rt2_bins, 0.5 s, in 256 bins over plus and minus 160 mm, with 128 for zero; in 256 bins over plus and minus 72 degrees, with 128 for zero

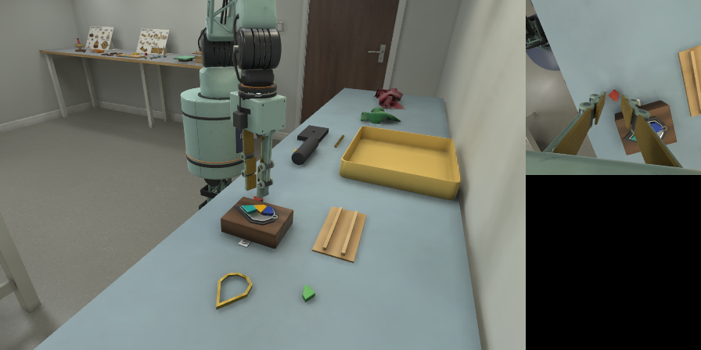R 433 -474 52, 0 -1 -100, 90 -43 0, 41. Camera 759 -1137 462, -38 81 -46, 90 43 2

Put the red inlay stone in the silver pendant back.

0 128 127 122 128 128 128 196
